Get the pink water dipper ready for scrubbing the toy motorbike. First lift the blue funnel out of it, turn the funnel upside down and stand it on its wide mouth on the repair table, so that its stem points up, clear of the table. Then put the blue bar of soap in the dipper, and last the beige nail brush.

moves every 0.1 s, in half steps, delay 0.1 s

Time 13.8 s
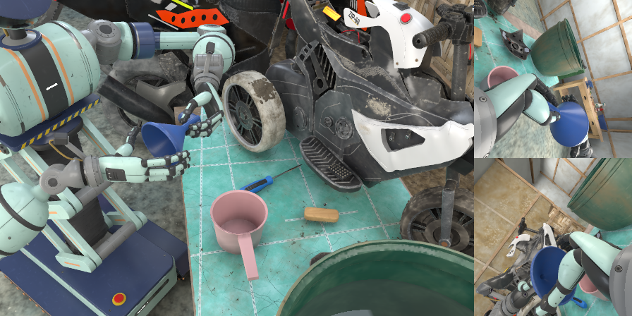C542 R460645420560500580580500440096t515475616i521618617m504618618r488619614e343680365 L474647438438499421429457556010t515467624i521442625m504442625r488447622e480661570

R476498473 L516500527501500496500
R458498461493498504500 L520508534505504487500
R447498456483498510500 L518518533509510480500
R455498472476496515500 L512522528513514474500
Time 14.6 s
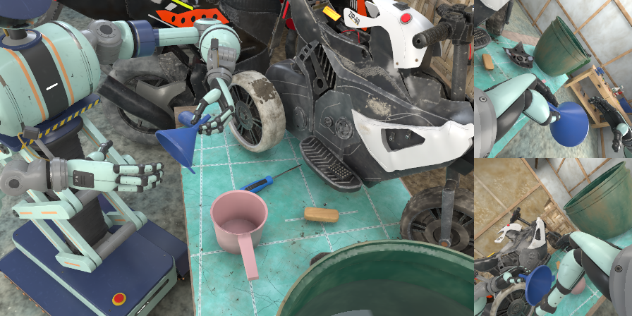C542 R446646411554534577583496444096t515475616i521618617m504618618r488619614e325656358 L479656448432532434427472562010t515467624i521442625m504442625r488447622e478659576

R475498508467494518500 L500524515516514471500
R475498510467494518500 L500526516516514471500
R475498510468496519500 L500526516514514470500
R477498509468496519500e528470497 L500526515514514470500e508508484
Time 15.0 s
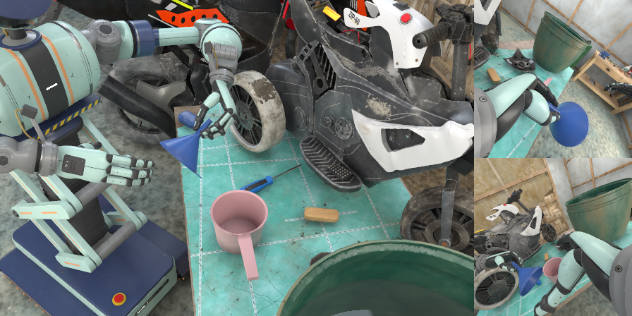C542 R440647412544559567585495448096t515475616i521618617m504618618r488619614e326648358 L480663452435554446428481567010t515467624i521442625m504442625r488447622e479658575

R477500509467494518500e530468497 L499526514516514469500e511496480
R477500511467494518500 L499526514516516469500
R477500511467496516500 L498526516514516470500
R477498511467496516500 L496528516514514470500
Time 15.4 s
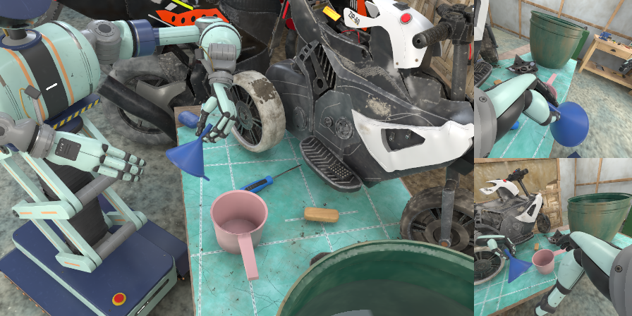C542 R435649414533580551588494453096t515475616i521618617m504618618r488619614e331641357 L481670455445573460433490574010t515467624i521442625m504442625r488447622e479657574

R475498510468494519500 L496526516516514469500
R475500510468494519500 L499526514516514469500
R477502509467494518500 L497528514514516470500
R477506500467496518500 L497528514514516470500
